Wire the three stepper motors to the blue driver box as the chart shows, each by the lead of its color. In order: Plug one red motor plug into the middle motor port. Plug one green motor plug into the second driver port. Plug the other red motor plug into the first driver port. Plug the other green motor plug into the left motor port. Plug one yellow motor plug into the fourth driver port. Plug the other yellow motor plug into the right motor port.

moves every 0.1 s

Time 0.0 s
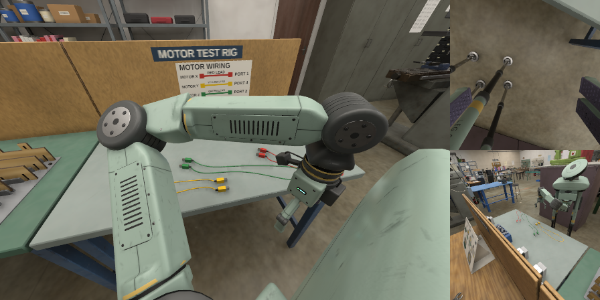C538 R543588299500600501580499560120e455541315

hold
B503503494
B510510480
B519519463
B527526450
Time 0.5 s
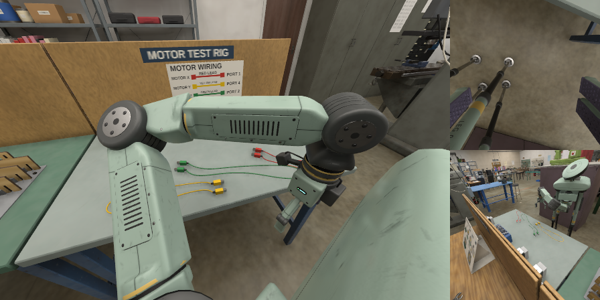C538 R543588299500600501580499560120e455541313

B529529445
B528527448
B522521458
B513512476
hold
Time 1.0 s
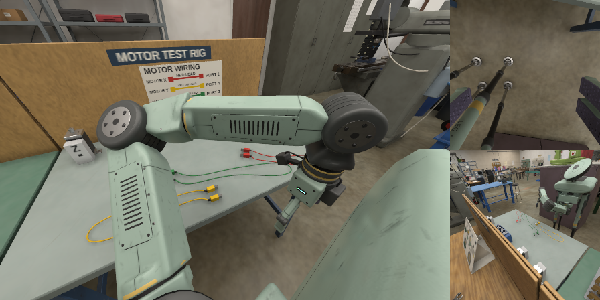C538 R543588298500600501580499560120e456541314

hold
hold
hold
hold
hold
R499501511503497499460
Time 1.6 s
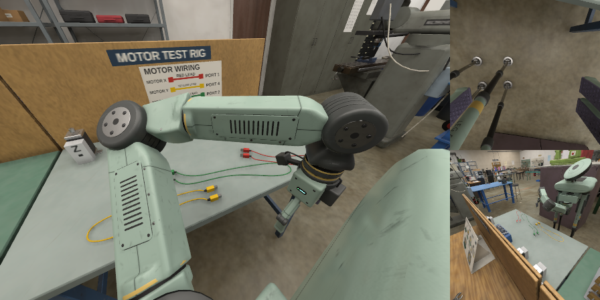C538 R543588299500600501580499560120e455541315

R498502523507493498460
R497503533510489497460
R496503540511487495460e487509498
R496503544511486494460e488521505
R496504547510485493460e488516502
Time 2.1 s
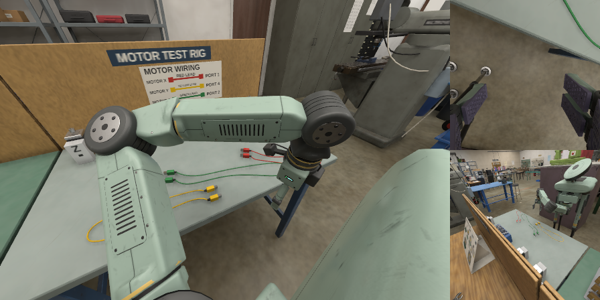C538 R542590317505598518565483574087e450544313

R495504550508484494460e489507497
R495504552507484495460e493504498
R495504554506483497460e501501501
R495504554504482500461e509496503
R494505551504482504500e517494506
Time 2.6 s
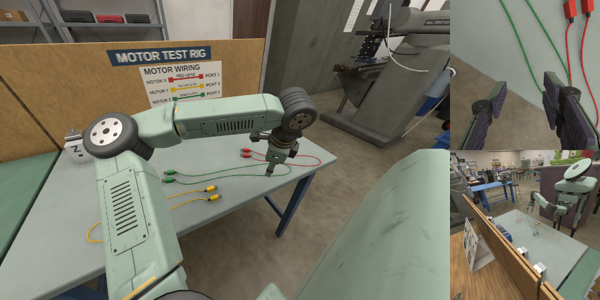C538 R539592346503595530538471588042e448546314

R494506549504483506500e523495509
R495508546505484508500e527504515
R495509540506485510500e529508516
R496511532507487510500e529504513
R498511524506490509500
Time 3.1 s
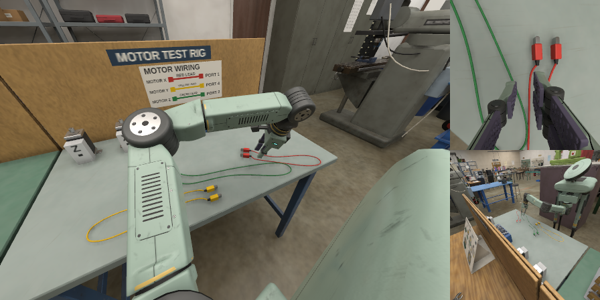C538 R536597368480591536516467593021e462547320

R499509516505493506500
R499507510504496504500
R499504504502498502500
R500501501501499501500
hold
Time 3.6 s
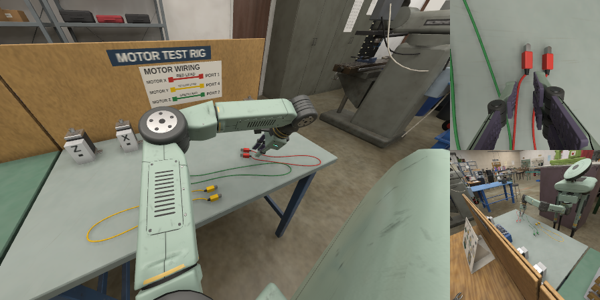C538 R535600374470587539512463592021e467547322

hold
R490510505
R481519509
R483520508
R490514505
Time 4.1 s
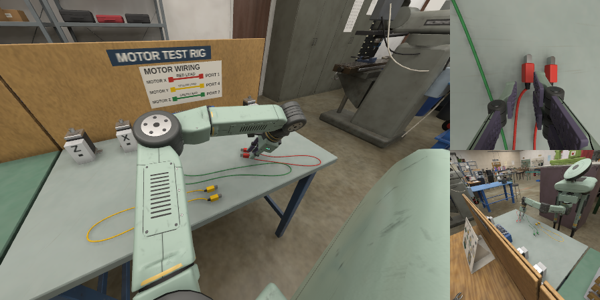C538 R530606376470587539511463592021e463550322

R496509502
R498507501499500500500
R500504503
R501502506500500500500
R501502507498500500500
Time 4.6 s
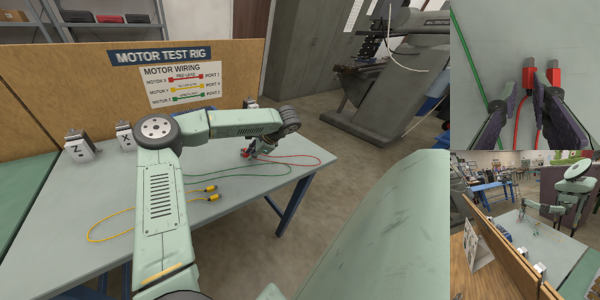C538 R528608378470587538512463592021e462551322

R501503506494500501500
R501503505492500501500
R501504503490500501500
R500504502489500501500
R500505501490500501500
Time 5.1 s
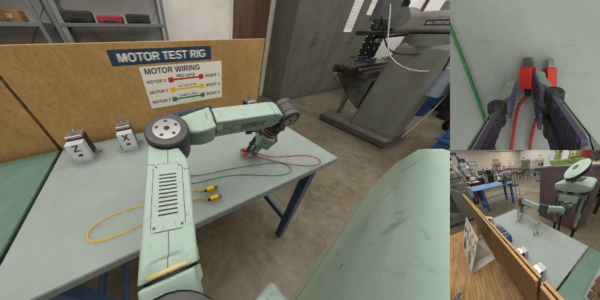C538 R529609381468591526512477597021e467553325

R500505500491500501500
R500503500494500500500
R500500500497500500500
hold
hold
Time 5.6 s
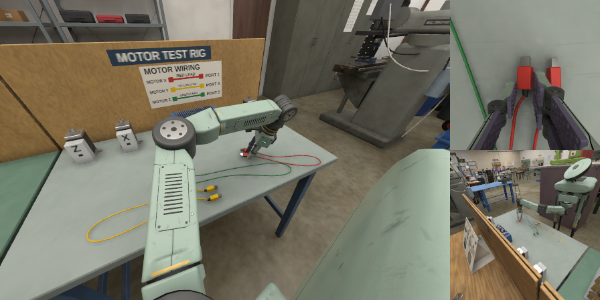C538 R529610381468593517512486598021e470555326

R500500500500501500479
hold
hold
hold
hold
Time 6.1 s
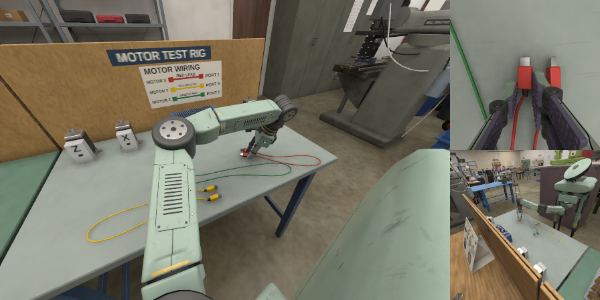C538 R529610381468593517513486598018e470555326

hold
R500500500
R500495500
R500487500
R501473500
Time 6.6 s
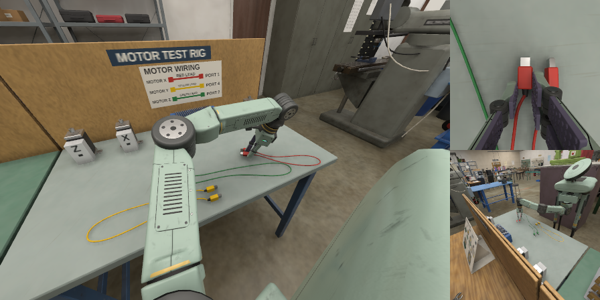C538 R529607381468593517513486598017e470553325

R501465500
R500474500
hold
hold
hold
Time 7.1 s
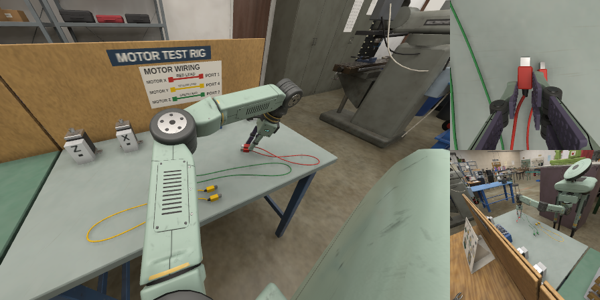C538 R529597381468593517513486598017e472549324

hold
R488495500502503497500
R474490499503507493500
R460486498504510491500
R452486498505512491500
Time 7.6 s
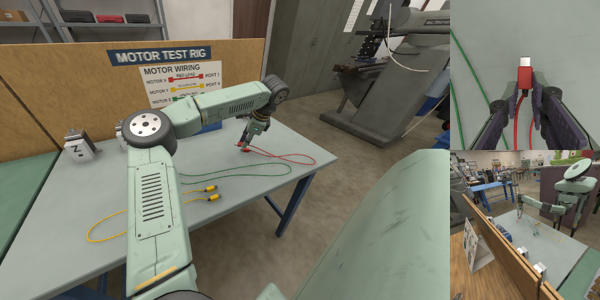C538 R519594380477594524521480596017e457547318

R448488497505513492500
R445491496505513494500e440512465
R446494495505512497500e448515465
R446497494504512499500
R445498494503511502500
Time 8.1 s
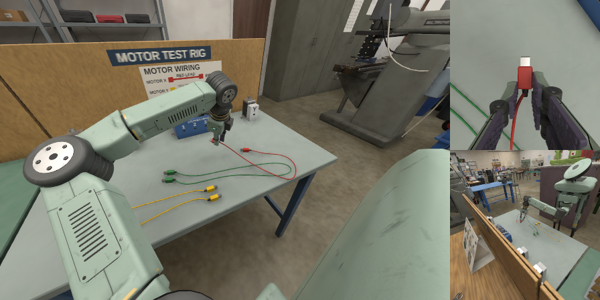C538 R490589378494593537541469586017e426553299

R445499494502510504500
R446500493501510506500
R445499493500510507500
R445499493499510508500
R444500493497509510500
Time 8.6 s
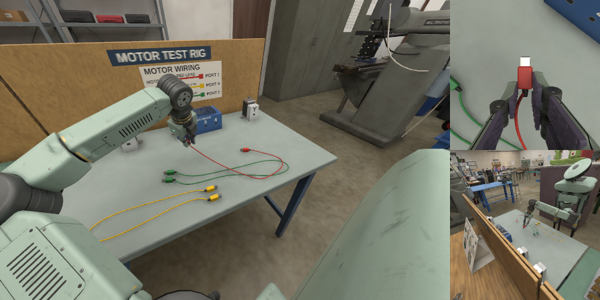C538 R460589374491591540560473575017e412557281

R445500493496509511500
R446499493495509511500e491501480
R445499492495509510500
R445499492494509510500
R444500493493509510500
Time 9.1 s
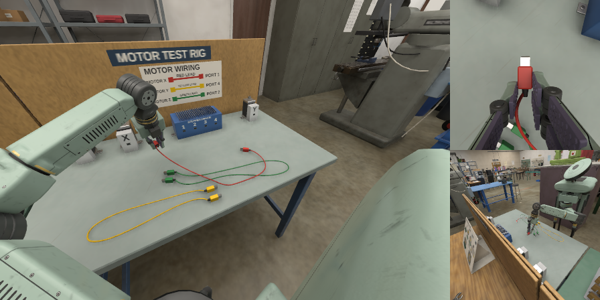C538 R429588370480592534576492565017e407557270

R446501495493509509500
R446504499494509508500
R448508504494509507500
R457513511494509505500
R470516516495508504500
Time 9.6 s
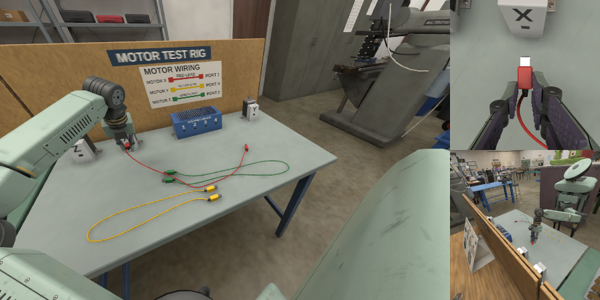C538 R401592371474593526586509551017e406558268

R482515516497505503500
R491511513499503502500
R497506508500502501500
hold
hold
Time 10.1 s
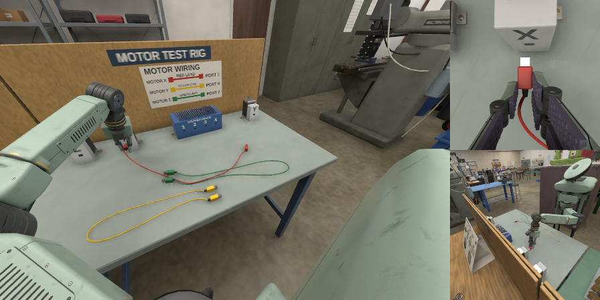C538 R396597376473593525588514545017e407560273

hold
hold
R499507506499501500500
R498512511
R497511511
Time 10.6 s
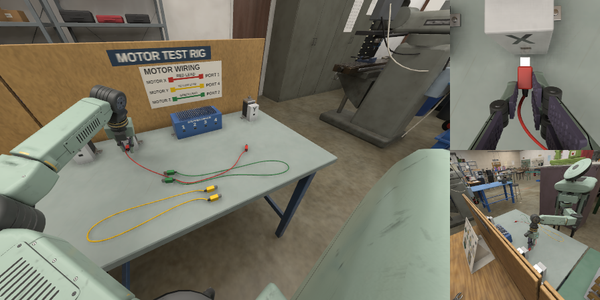C538 R395600379473593524589514544017e408561276

R497505508
R497500505
R497500504
R498500504
R498500504
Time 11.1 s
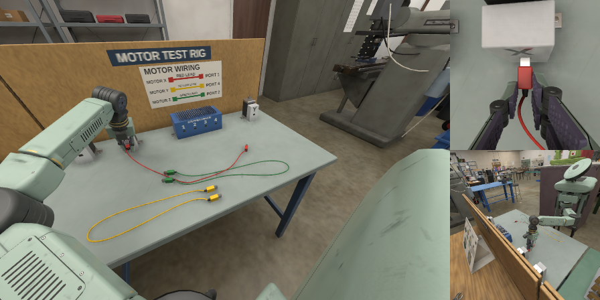C538 R394601382473593524588514545017e409562279

R499500503
hold
hold
R499501502503501494500
R498501503506502490500
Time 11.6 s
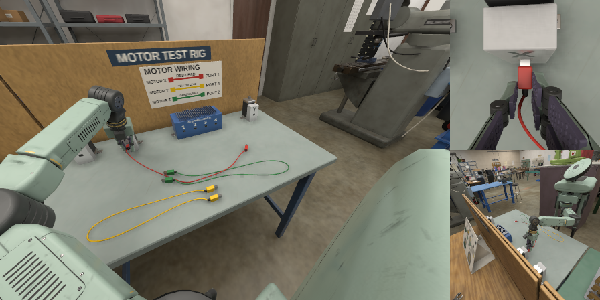C538 R393601382479594527589508544017e409563279

R498502504505502492500
R497503507
R497503508
R497502508
R496502509
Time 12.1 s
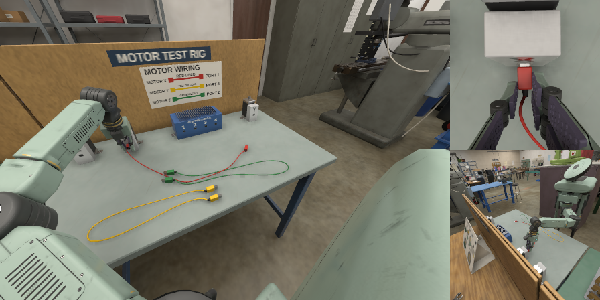C538 R392601384484594529590502543017e408565279

R496502509
R498501506501500501500
hold
R498500506
R498500505
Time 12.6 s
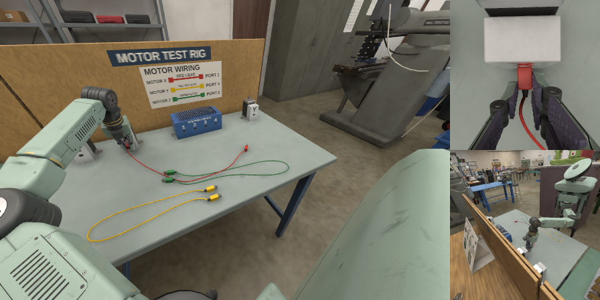C538 R392601385484595528590503543017e409565281

R500499502
R501500499
R502499498
hold
hold
R501499499500500499511
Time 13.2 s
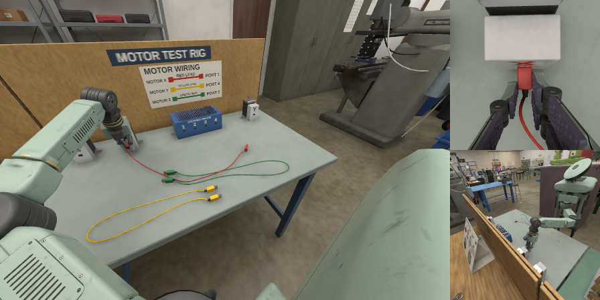C538 R393601384483594530590503544017e409565278

hold
hold
hold
hold
hold
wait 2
